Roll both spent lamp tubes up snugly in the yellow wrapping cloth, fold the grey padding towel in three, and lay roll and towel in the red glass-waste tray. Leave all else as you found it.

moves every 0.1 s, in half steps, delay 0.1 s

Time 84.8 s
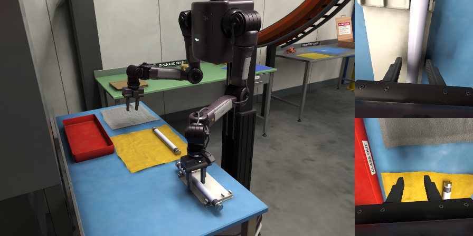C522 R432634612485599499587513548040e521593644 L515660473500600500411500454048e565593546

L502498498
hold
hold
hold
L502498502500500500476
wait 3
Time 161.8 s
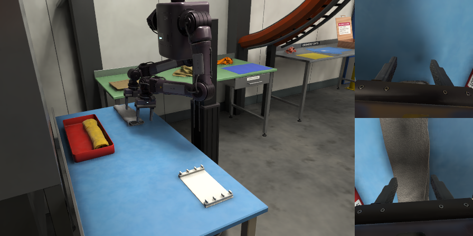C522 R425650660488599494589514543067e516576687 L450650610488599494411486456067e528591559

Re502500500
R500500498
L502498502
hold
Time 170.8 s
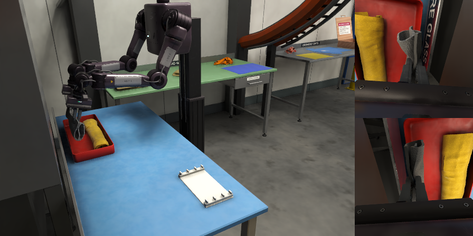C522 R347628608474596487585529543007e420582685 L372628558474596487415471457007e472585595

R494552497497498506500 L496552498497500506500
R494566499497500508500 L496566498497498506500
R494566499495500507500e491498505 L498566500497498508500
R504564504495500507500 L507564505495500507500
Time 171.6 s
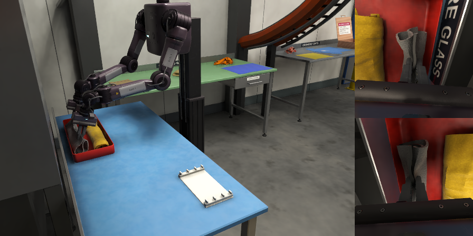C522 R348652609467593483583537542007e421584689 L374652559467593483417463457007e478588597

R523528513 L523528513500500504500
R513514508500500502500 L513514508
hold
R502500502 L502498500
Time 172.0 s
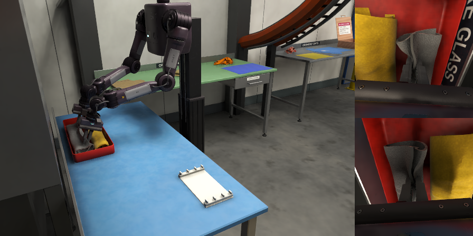C522 R353658611465592482582539542007e424586692 L378658561465592482418461458007e483589599

hold
hold
hold
L504498502
R502496504
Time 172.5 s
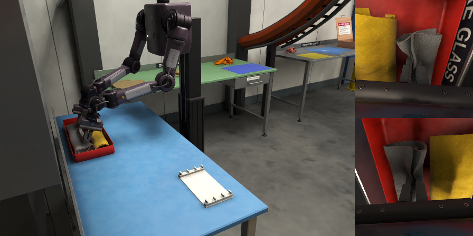C522 R353658611465592482582539542007e424586692 L378658561465592482418461458007e483589599

hold
R502498502
hold
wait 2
R502498502500500500521 L502498502498500500521
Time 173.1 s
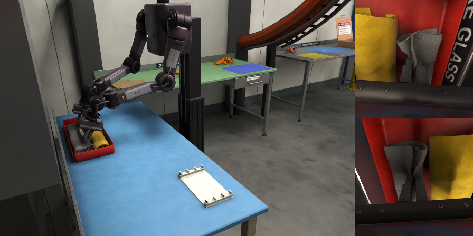C522 R353658611465592482582539542007e424586692 L378658561465592482418461458007e483590599

hold
L502498500
hold
hold
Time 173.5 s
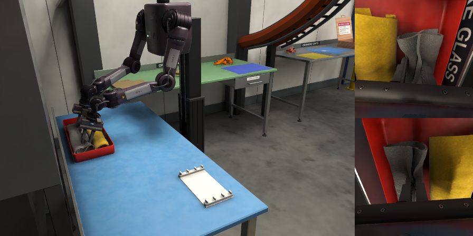C522 R353658611466592482582539542012e424586692 L379658561465592482418461458028e483589598

hold
hold
hold
R507486505 L507484505502500498500
R515462508500500496500 L515460508502500496500e508502497
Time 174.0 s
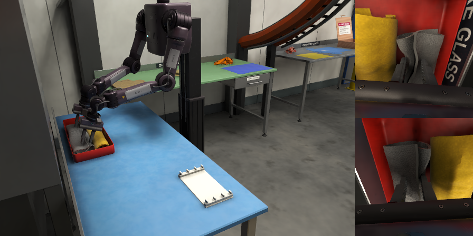C522 R353658611465592482582539542028e424586692 L379658561465592482418461458028e483590598

R525438513503500492500 L525438513503500494500e514504498
R532424518505500491500 L534426518505500491500
R540418521507500489500 L542418521508500487500
R548414524508500485500 L546412523508500485500
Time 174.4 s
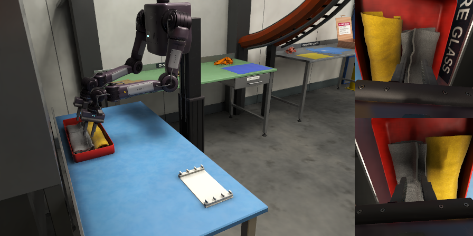C522 R358646614470594484584534543028e428588696 L383646564470594484416466457028e487591599

R546418523508500485500 L545418525506500485500
R538434521508500487500 L540434521506500487500
R525456513505500491500 L527458513505500491500
R511482505 L509482507
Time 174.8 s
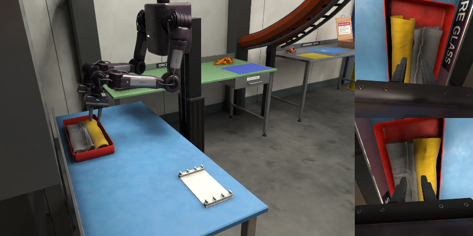C522 R367629619480597489587523544028e432590696 L393629569479597489414477456028e489592603

hold
hold
R502498502 L502498502
hold
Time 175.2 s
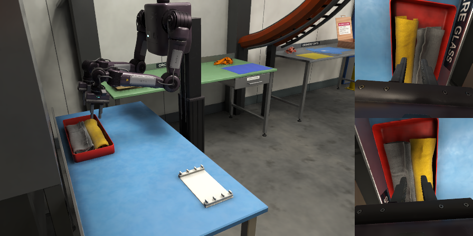C522 R368627619482598490587521545028e432589696 L394627569481598490413479455028e489592603

hold
hold
hold
hold
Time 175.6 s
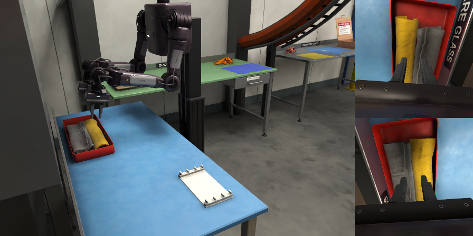C522 R368627619482598490587521545028e432590696 L394627570481598490413479455028e489592603

hold
hold
hold
hold
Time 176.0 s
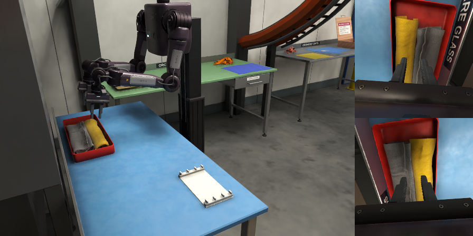C522 R368627619482598491587521545028e432590696 L394627570481598490413479455028e489592603

hold
hold
hold
hold
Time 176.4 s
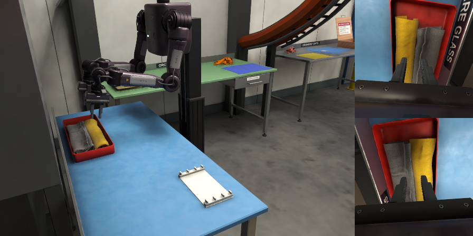C522 R368627619482598491587521545028e432590696 L394627570481598490413479455028e489592603

done
